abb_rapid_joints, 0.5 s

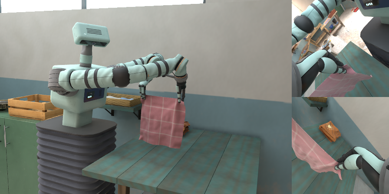R joints 102 18 -62 50 132 -93 -8, 550 87 1088, 0 -14 -99, 1 99 -14, 0, tips 12 36 105, 18 45 106, 3 42 107. L joints 102 73 -74 128 135 -65 3, 348 89 1088, 0 8 -100, -2 100 8, 0, tips 12 -34 106, 17 -43 106, 3 -42 107. Torso joints 250. Base. Camera 944 -1212 1324, -40 90 -16, 91 41 3
T_ROB_R: MoveAbsJ [102.5,18.4,-61.9,50.1,132.2,-93.4,-8.4], vmax, fine, tool0;
T_ROB_R: g_MoveTo 0.0;
T_ROB_R: Set_thumb [11.7,36.0,105.5];
T_ROB_R: Set_index [18.0,45.0,106.3];
T_ROB_R: Set_middle [3.0,41.5,107.0];
T_ROB_L: MoveAbsJ [102.4,73.2,-74.5,128.5,134.6,-65.3,3.4], vmax, fine, tool0;
T_ROB_L: g_MoveTo 0.0;
T_ROB_L: Set_thumb [12.2,-34.2,105.9];
T_ROB_L: Set_index [16.7,-42.5,105.6];
T_ROB_L: Set_middle [3.3,-41.9,106.9];
Set_torso [249.5];
Set_base [0.0,0.0,0.0];

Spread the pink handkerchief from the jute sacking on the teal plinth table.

T_ROB_R: MoveAbsJ [102.4,18.5,-62.0,50.2,132.1,-93.4,-8.4], vmax, fine, tool0;
T_ROB_R: g_MoveTo 0.1;
T_ROB_R: Set_thumb [13.8,49.7,101.4];
T_ROB_R: Set_index [17.5,38.0,103.8];
T_ROB_R: Set_middle [3.7,36.2,103.9];
T_ROB_L: MoveAbsJ [102.5,73.2,-74.4,128.5,134.6,-65.3,3.5], vmax, fine, tool0;
T_ROB_L: Set_thumb [13.4,-48.1,101.1];
T_ROB_L: Set_index [16.4,-32.6,101.7];
T_ROB_L: Set_middle [3.8,-35.9,103.8];
Set_base [0.0,0.2,0.0];
